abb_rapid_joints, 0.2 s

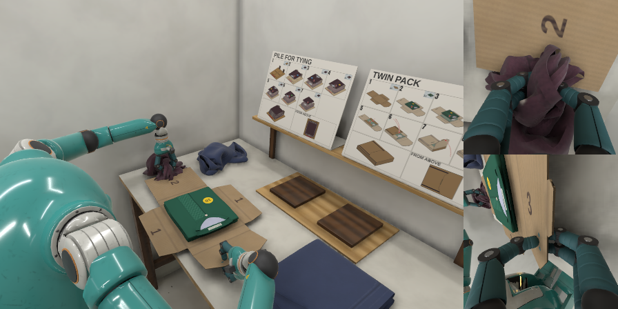R joints 9 67 -3 119 -75 58 -59, 376 -233 43, 18 75 -63, -14 -62 -77, 0, tips 0 -11 131, 12 5 132, -12 5 132. L joints 68 59 -37 73 -105 94 -163, 575 346 44, 1 -9 -100, -100 9 -2, 9, tips 0 17 143, 12 -8 145, -12 -10 146. Torso joints 440. Base. Camera -79 -715 757, 63 62 -47, 70 -72 -1
T_ROB_R: MoveAbsJ [9.4,67.2,-2.6,119.1,-75.1,58.4,-58.6], vmax, fine, tool0;
T_ROB_R: g_MoveTo 0.0;
T_ROB_R: Set_thumb [0.0,-11.1,130.7];
T_ROB_R: Set_index [11.5,4.9,132.4];
T_ROB_R: Set_middle [-11.5,4.7,131.9];
T_ROB_L: MoveAbsJ [68.0,58.7,-36.5,73.1,-104.8,94.2,-163.1], vmax, fine, tool0;
T_ROB_L: g_MoveTo 8.6;
T_ROB_L: Set_thumb [0.0,16.5,143.2];
T_ROB_L: Set_index [11.5,-8.0,145.0];
T_ROB_L: Set_middle [-11.5,-10.3,145.7];
Set_torso [439.9];
Set_base [0.0,0.0,0.0];

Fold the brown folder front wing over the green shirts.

T_ROB_R: MoveAbsJ [9.0,67.7,-2.0,119.0,-74.9,58.8,-58.9], vmax, fine, tool0;
T_ROB_R: g_MoveTo 0.5;
T_ROB_R: Set_thumb [0.0,5.9,118.4];
T_ROB_R: Set_index [11.5,-9.4,121.4];
T_ROB_R: Set_middle [-11.5,-10.4,118.7];
T_ROB_L: MoveAbsJ [67.8,59.1,-36.5,71.9,-105.7,93.5,-162.6], vmax, fine, tool0;
T_ROB_L: g_MoveTo 0.0;
T_ROB_L: Set_thumb [0.0,-6.7,132.0];
T_ROB_L: Set_index [11.5,9.7,135.7];
T_ROB_L: Set_middle [-11.5,9.1,136.1];
